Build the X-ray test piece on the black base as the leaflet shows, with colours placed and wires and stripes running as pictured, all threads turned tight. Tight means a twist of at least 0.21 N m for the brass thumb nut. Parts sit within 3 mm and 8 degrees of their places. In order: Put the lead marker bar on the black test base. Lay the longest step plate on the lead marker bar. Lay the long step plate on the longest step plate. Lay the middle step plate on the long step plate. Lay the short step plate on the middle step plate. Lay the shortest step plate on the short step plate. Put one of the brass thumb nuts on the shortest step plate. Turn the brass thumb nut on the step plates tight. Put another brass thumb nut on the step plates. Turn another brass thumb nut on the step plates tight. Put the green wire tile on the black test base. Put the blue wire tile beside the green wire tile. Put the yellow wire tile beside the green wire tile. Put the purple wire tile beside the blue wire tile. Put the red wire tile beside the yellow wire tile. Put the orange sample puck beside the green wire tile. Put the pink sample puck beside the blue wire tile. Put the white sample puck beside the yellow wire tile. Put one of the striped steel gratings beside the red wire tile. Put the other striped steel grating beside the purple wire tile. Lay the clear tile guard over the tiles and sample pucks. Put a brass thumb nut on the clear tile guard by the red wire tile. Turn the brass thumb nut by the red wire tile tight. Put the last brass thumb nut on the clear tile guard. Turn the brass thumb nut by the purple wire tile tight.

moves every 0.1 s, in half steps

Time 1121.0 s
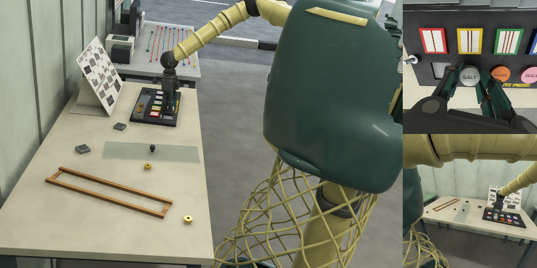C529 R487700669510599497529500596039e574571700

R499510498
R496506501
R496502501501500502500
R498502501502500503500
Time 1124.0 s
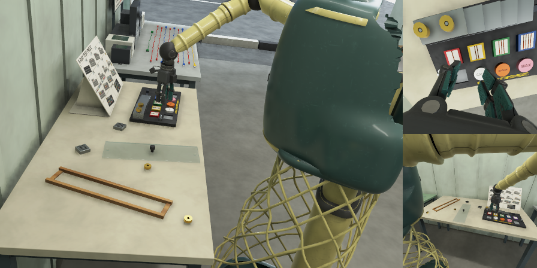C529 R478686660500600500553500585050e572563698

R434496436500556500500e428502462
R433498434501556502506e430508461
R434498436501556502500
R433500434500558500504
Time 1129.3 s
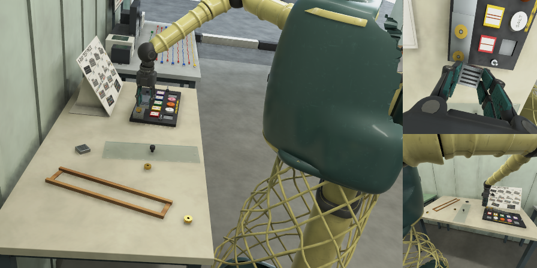C529 R463683637502600497599497488043e552561686

R591502559497488495500e582494553
R584508556498488497500e574498544
R571518546498488497500e560508534
R555530538498492497500e544518525
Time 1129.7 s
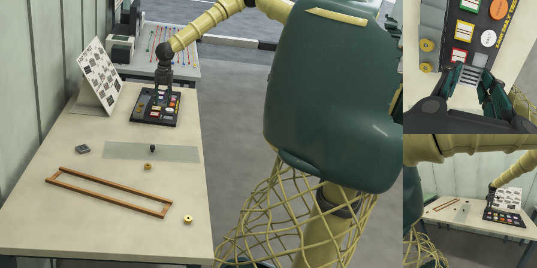C529 R480685649504600495600496497043e568561696

R539542524498494497500
R522542514
R509534506
R503522501
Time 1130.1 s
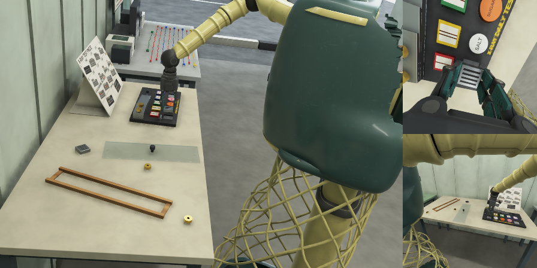C529 R486693653506600494600494500043e571565698

hold
hold
R500498500
hold
hold
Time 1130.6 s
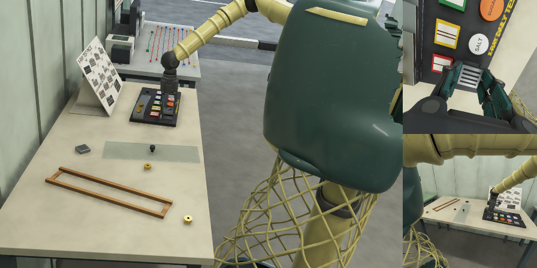C529 R486695653506600494600494500043e570566698

hold
R502508496
R503516493
R502522496e497516499
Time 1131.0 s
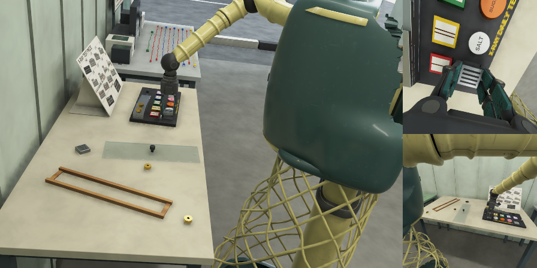C529 R487698652506600494600494500043e569567697

R501520497
R502516499
R500508500
R498504501
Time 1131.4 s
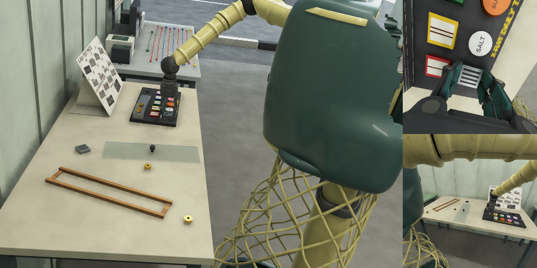C529 R487701652506600494600494500043e569569697

R496500501501500502500
R497500499505500504500
R500502500506500505500
R502504499507500507500
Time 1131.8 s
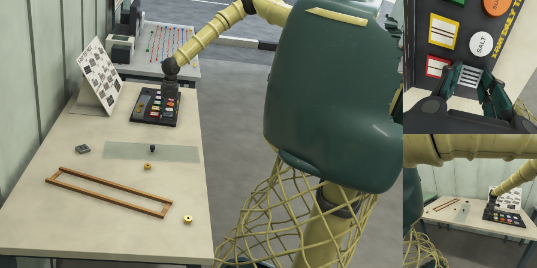C529 R486702652503600497600497500043e568569697

R502504499510500508500
R502502499506500505500
hold
hold
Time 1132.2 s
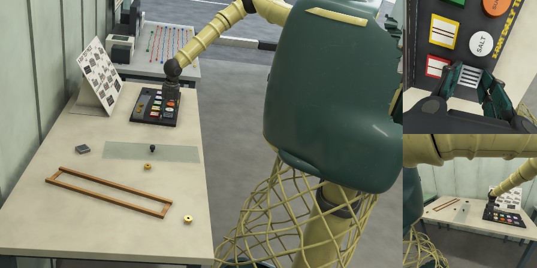C529 R487702652500600500600500500043e568568697

R500500500500500500510
R500500500502500499508
hold
R501500497
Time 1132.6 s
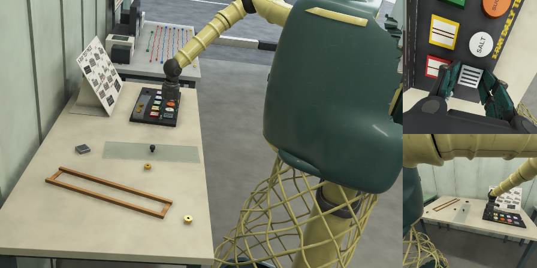C529 R487702652500600501600500500052e568567697

R501500497
hold
hold
R499486498
R497472495e511488505
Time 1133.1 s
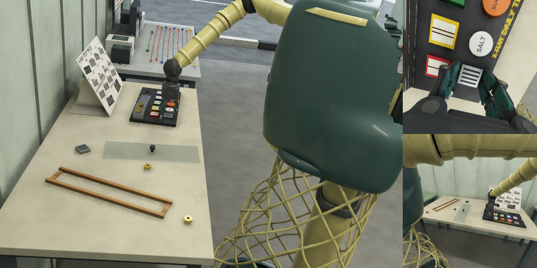C529 R487702652500600501600500500052e568567697

R488456486500496500500e506480501
R477448474500494500500e490474492
R459452455500490500500e468480481
R444468436500484500503e448488470
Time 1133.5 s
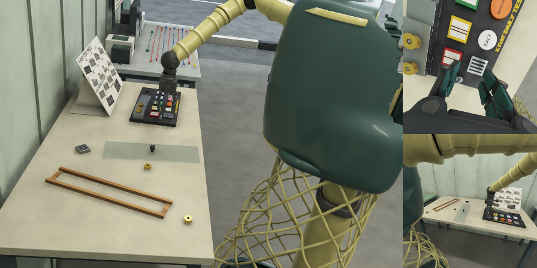C529 R482692647499600501600501505052e565562695

R434484424500480500500e430500458
R429494418500480500500e418508447
R427498414500480500500e417510443
R427500414500480500500e420514441
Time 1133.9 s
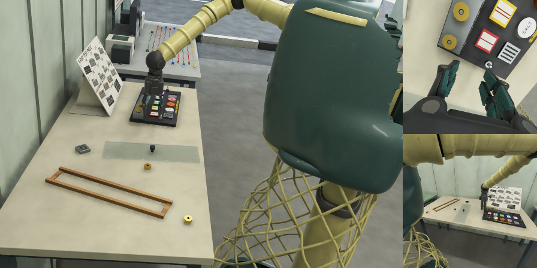C529 R467690629500600501598500519055e549563684

R425500416500480500500e424518438
R425500416500478500500e431518438
R425500416498478501500e434518436
R425498416499480503503e434522432
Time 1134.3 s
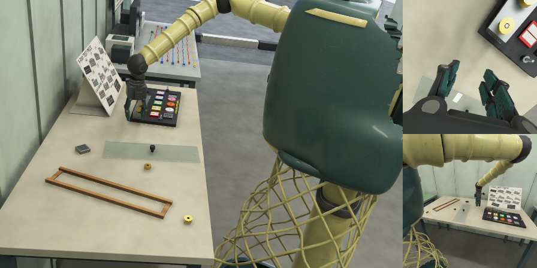C529 R451690611501600500594499535055e533567670

R425498416501480502500e436522428
R428500416500480500500e438524424
R427500414498480501500e444524425
R425500416499478503500e447526422
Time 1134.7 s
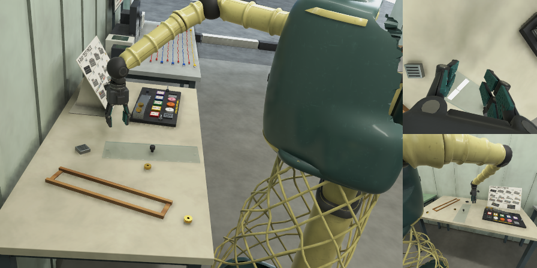C529 R435690592501600500587499549058e520573654

R426500417499478503500e451528417
R428500416501480502500e453534414
R429498418501480502500
R434502422499482503503
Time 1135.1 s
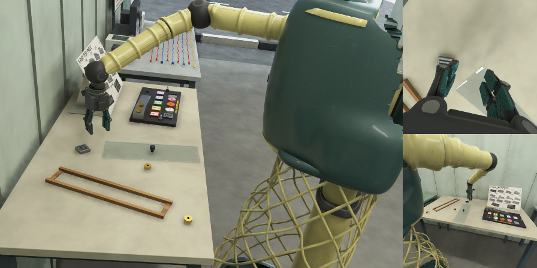C529 R419690574501600500579499562058e509580634

R443504438499484503500
R458510453501488502500e479530437
R475514474501494502500
R489514488
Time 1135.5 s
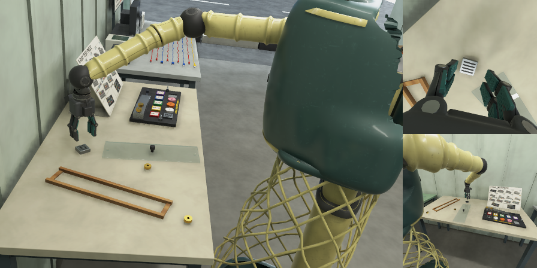C529 R410692563501600500573499569061e504586620

R496508498499498503500
hold
hold
hold
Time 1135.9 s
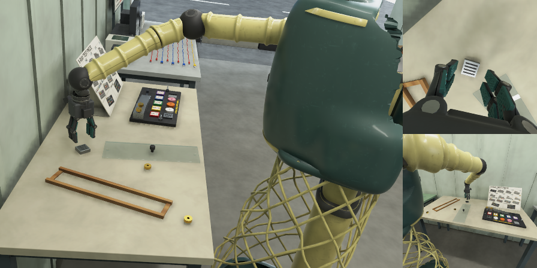C529 R409693563500600500572500569061e504586620

hold
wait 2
R501500502
hold
hold
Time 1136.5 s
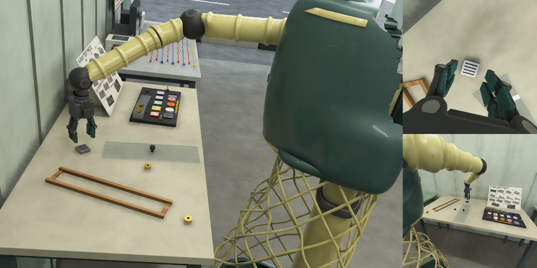C529 R409693563499600500572500569061e504586620

R500500500
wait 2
R502516499
R502534499
R502548499
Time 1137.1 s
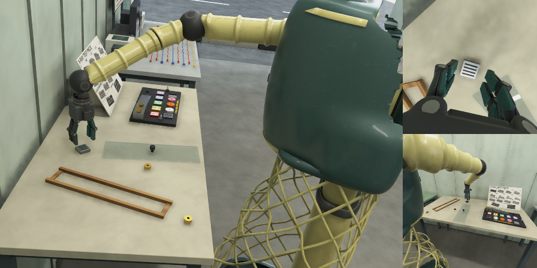C529 R409696563500600500572500569061e504589619

R500548500
R500540500e503530491
R500526500e500526493
R500512500
